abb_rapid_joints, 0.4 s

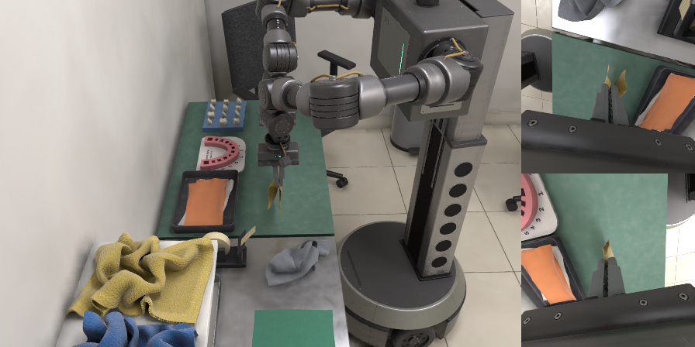R joints 99 -3 -109 92 -71 8 104, 478 13 174, 1 0 -100, -99 16 -1, 3. L joints 101 27 -113 105 -70 5 -112, 507 205 174, -1 0 -100, 99 -15 -1, 2. Torso joints 757. Base. Camera 673 1298 1096, -8 -77 -63, -99 14 -5
T_ROB_R: MoveAbsJ [99.2,-3.4,-108.9,92.1,-70.6,7.9,104.4], vmax, fine, tool0;
T_ROB_R: g_MoveTo 3.3;
T_ROB_L: MoveAbsJ [101.0,27.2,-113.5,105.2,-69.8,5.2,-111.6], vmax, fine, tool0;
T_ROB_L: g_MoveTo 2.4;
Set_torso [756.7];
Set_base [0.0,0.0,0.0];

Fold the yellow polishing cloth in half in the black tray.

T_ROB_R: MoveAbsJ [99.8,-3.3,-109.4,89.9,-70.6,8.3,101.6], vmax, fine, tool0;
T_ROB_R: g_MoveTo 0.0;
T_ROB_L: MoveAbsJ [101.4,26.8,-113.3,103.1,-69.2,4.8,-113.7], vmax, fine, tool0;
T_ROB_L: g_MoveTo 0.2;
